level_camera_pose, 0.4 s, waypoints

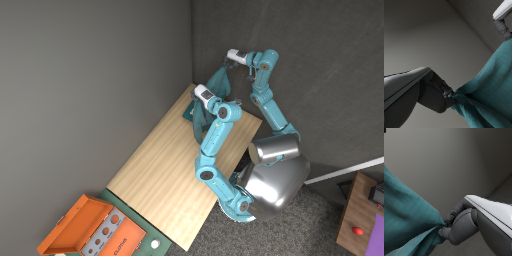R 149 729 685, -38 88 28, -72 -47 51, 0, tips 15 28 123, 21 43 123, 4 44 124. L 9 708 480, -32 88 36, 59 48 -65, 0, tips 16 -35 124, 22 -50 125, 4 -46 125. Base. Camera 1385, -2 91 42, 100 2 0
R537682421462588528428453551000t500500500i500500500m500500500 L502677370468588536559548435000t500500500i500500500m500500500 B500500500

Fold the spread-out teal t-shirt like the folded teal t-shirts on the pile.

R537682421461588528428452551000t505540481i497478486m501490493 Lt505459478i495530483m502513491
